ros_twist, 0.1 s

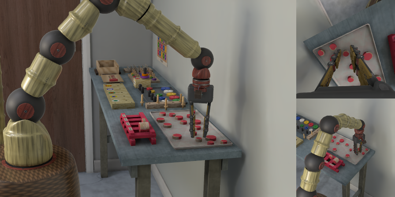R 638 -153 49, 0 0 -100, -77 64 0, 30. Base. Camera -275 -1408 600, 47 84 -27, 88 -48 1

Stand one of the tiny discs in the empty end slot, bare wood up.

twist: {linear: {x: 0.002, y: 0.003, z: -0.025}, angular: {x: 0.00, y: 0.00, z: 0.00}}
gripper: {position: 0.030}
cmd_vel: {linear: {x: 0.000, y: 0.000}, angular: {z: 0.00}}
